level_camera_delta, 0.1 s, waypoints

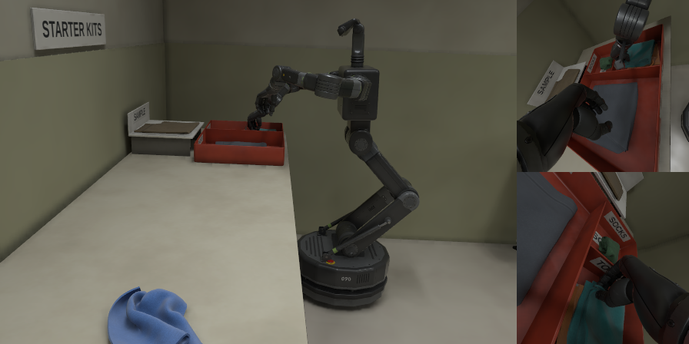R -1 537 2533, 5 96 27, -98 -1 21, 3, tips 12 35 125, 19 52 126, 4 53 126, -13 47 122, -28 49 110. L 61 379 2237, 0 100 0, 62 0 -78, 22, tips 15 -28 124, 21 -66 125, 4 -65 125, -12 -66 122, -27 -68 109. Base. Camera 602, 1 29 96, 100 -4 0

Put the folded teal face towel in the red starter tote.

R496505499501500502497t505527489i500487494m501492496r500500500l500500500 L500500500500501500500t500500500i500500500m500499500r500500500l500500500 B500500500
